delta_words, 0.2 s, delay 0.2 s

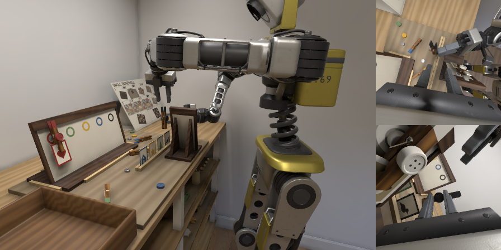R -77 258 1010, -97 4 -23, -9 -97 22, 24. L -95 162 952, 7 93 36, 96 3 -27, 34. Base. Camera 406, 1 27 96, 100 -2 0

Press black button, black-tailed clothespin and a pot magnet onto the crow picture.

R right 17 down 5 near 14 tipaway 12 ccw 7 tipleft 5 close 24 L right 10 down 33 away 44 tipnear 3 cw 3 tipright 2 B500500500
